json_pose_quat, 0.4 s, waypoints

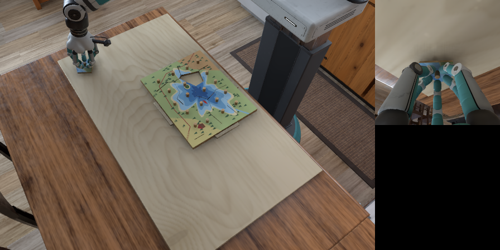R 780 -317 40, 16 -7 -99, 99 2 15, 23, tips 0 -20 147, 18 -6 147, 12 16 147, -12 16 147, -19 -6 147. Base. Camera 893 624 907, -28 -45 -85, -83 55 -1
{"arm": {"position": [0.780, -0.317, 0.040], "rotation": [0.080, 0.701, 0.708, 0.030], "gripper": 0.023, "thumb": [0.000, -0.020, 0.147], "index": [0.018, -0.006, 0.147], "middle": [0.012, 0.016, 0.147], "ring": [-0.012, 0.016, 0.147], "little": [-0.019, -0.006, 0.147]}, "base": [0.000, 0.000, 0.000]}

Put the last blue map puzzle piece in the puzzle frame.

{"arm": {"rotation": [0.080, 0.696, 0.713, 0.030], "gripper": 0.019, "thumb": [0.000, -0.016, 0.147], "index": [0.014, -0.005, 0.147], "middle": [0.010, 0.013, 0.147], "ring": [-0.010, 0.013, 0.147], "little": [-0.016, -0.005, 0.147]}}
